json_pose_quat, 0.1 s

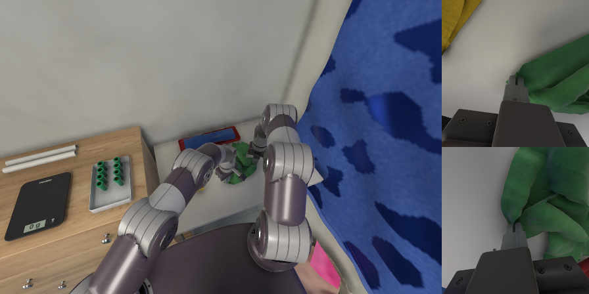R 462 -386 14, 0 0 -100, 60 80 0, 2. L 410 -201 14, 1 -1 -100, 30 -95 1, 2. Base. Head -20 52. Camera 12 -28 833, 58 -21 -79, -34 -94 0
{"right": {"position": [0.462, -0.386, 0.014], "rotation": [0.001, -0.319, -0.948, 0.000], "gripper": 0.002}, "left": {"position": [0.410, -0.201, 0.014], "rotation": [0.007, 0.989, 0.151, 0.003], "gripper": 0.002}, "base": [0.000, 0.000, 0.000], "head": [-0.350, 0.908]}

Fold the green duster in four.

{"right": {"position": [0.461, -0.386, 0.012], "rotation": [0.003, -0.319, -0.948, -0.001], "gripper": 0.003}, "left": {"position": [0.410, -0.200, 0.010], "rotation": [0.005, 0.989, 0.151, 0.002], "gripper": 0.000}}
